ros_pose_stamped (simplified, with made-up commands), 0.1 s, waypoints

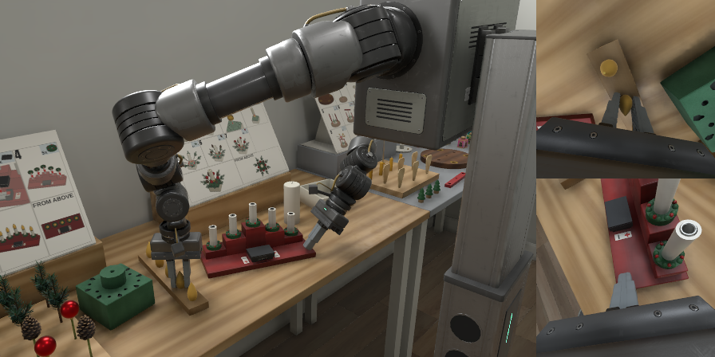R 326 54 812, 29 54 -78, 88 -48 0, 0. L 447 398 815, 0 0 -100, 73 68 0, 21. Base. Camera -339 942 1432, 63 -69 -36, -74 -67 -2
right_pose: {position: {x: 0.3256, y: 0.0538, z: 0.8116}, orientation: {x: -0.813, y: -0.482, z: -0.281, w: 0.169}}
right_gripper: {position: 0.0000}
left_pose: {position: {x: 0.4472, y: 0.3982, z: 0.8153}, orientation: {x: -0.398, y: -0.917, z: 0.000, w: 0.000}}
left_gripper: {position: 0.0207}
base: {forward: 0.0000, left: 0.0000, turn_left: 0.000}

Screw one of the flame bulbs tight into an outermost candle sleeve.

right_pose: {position: {x: 0.3261, y: 0.0545, z: 0.8079}, orientation: {x: -0.813, y: -0.483, z: -0.278, w: 0.167}}
right_gripper: {position: 0.0001}
left_pose: {position: {x: 0.4473, y: 0.3982, z: 0.8447}, orientation: {x: -0.398, y: -0.917, z: 0.001, w: 0.001}}
left_gripper: {position: 0.0000}
